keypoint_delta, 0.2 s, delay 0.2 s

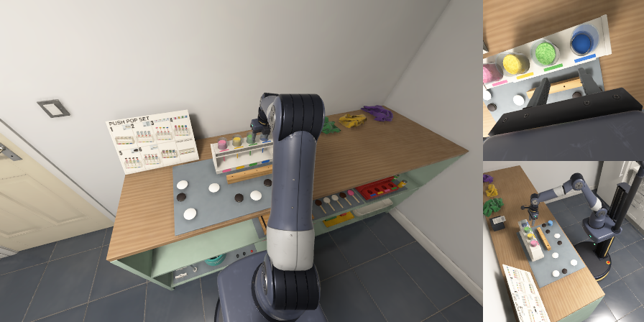R 94 524 679, -8 96 26, 95 0 30, 59. Base. Head -17 46. Camera 744, 0 72 70, 100 0 0

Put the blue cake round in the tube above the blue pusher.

R558535432501500499501500499 B500500500
